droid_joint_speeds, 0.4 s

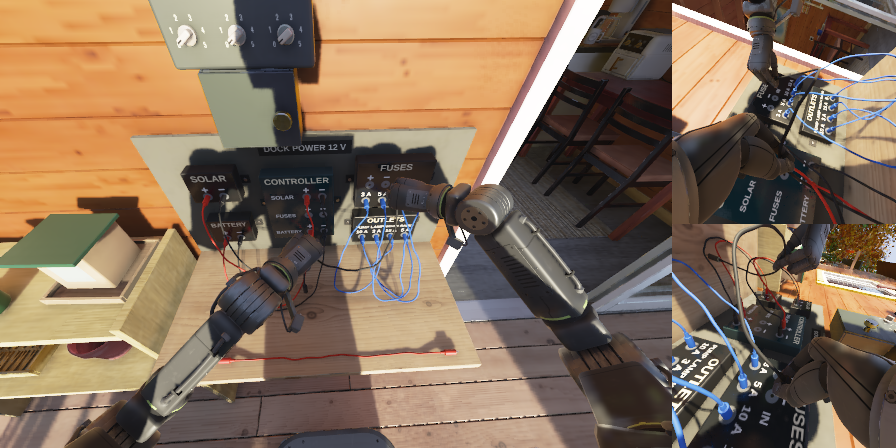R joints 28 43 -21 118 59 -50 -68, 572 -166 290, 87 2 -50, 4 99 10, 0, tips 12 34 104, 14 41 105, 5 38 53, -9 36 47, -18 35 43. L joints 15 25 -40 133 2 -60 1, 471 28 217, 65 -3 -76, -52 71 -47, 0, tips 10 -35 105, 14 -40 105, 6 -38 53, -9 -36 47, -18 -35 43. Torso joints 687. Base. Camera 134 -5 654, 70 -4 -71, -6 -100 0

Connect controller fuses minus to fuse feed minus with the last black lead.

[-0.19, 0.11, 0.17, 0.22, 0.06, -0.07, 0.32, 1.00, 0.000, 0.000, 0.000, 0.000, 0.000, 0.000, 0.000, 0.000, 0.000, 0.000, 0.000, 0.000, 0.000, 0.000, 0.000, 0.41, 0.25, 0.21, -0.10, 1.01, 0.18, -0.13, 1.00, 0.000, 0.000, 0.000, 0.000, 0.000, 0.000, 0.000, 0.000, 0.000, 0.000, 0.000, 0.000, 0.000, 0.000, 0.000, 0.000, 0.000, 0.000, 0.000]
